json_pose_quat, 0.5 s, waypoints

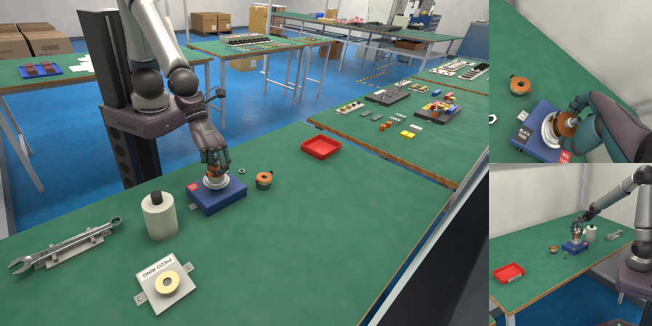R 485 -194 118, 0 1 -100, 93 -37 -1, 42, tips 15 17 124, 24 75 125, 6 74 125, -10 40 61, -21 40 55. Base. Camera 810 -679 542, -35 74 -58, 89 46 4
{"arm": {"position": [0.485, -0.194, 0.118], "rotation": [0.003, -0.827, -0.562, 0.000], "gripper": 0.042, "thumb": [0.015, 0.017, 0.124], "index": [0.024, 0.075, 0.125], "middle": [0.006, 0.074, 0.125], "ring": [-0.010, 0.040, 0.061], "little": [-0.021, 0.040, 0.055]}, "base": [0.000, 0.000, 0.000]}

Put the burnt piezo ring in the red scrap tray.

{"arm": {"position": [0.488, -0.188, 0.180], "gripper": 0.027, "thumb": [0.016, 0.033, 0.122], "index": [0.023, 0.066, 0.123], "middle": [0.006, 0.067, 0.124], "ring": [-0.010, 0.042, 0.056], "little": [-0.021, 0.041, 0.051]}}
